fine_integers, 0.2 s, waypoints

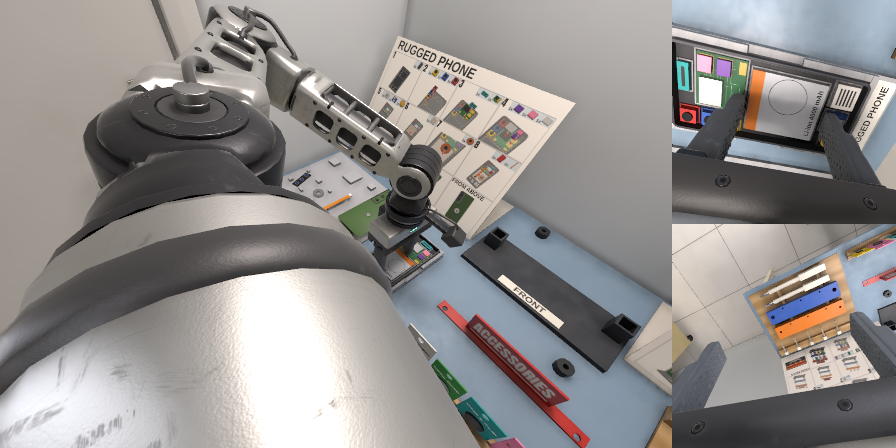R 273 -297 521, 0 0 -100, 0 100 0, 110. L 304 321 38, 0 0 -100, -98 -21 0, 67. Base. Head 66 49. Camera 71 71 507, 26 60 -76, 92 -40 0
27334,-29651,52109,9,31414,6,11000,30402,32134,3754,-24416,19703,-30,6729,0,0,0,11584,8569

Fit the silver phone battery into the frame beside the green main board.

27334,-29649,52108,9,31414,5,11000,30453,32002,3654,-24417,19701,-32,5229,2,0,0,11555,8564
